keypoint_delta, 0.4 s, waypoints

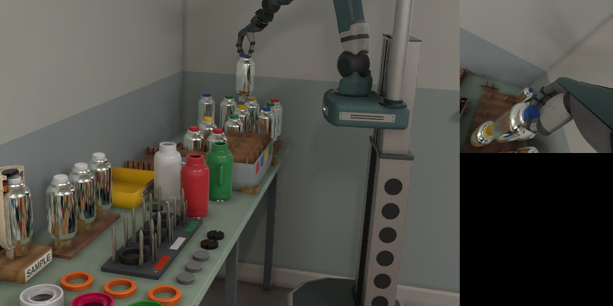R 75 281 2496, -1 100 1, -68 -1 73, 27, tips 15 24 124, 24 65 125, 7 67 125. Base. Camera 689, 1 27 96, 100 -4 0

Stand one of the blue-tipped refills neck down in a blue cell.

R465497355495499514504500479t502517495i498491497m500492497 B500500500
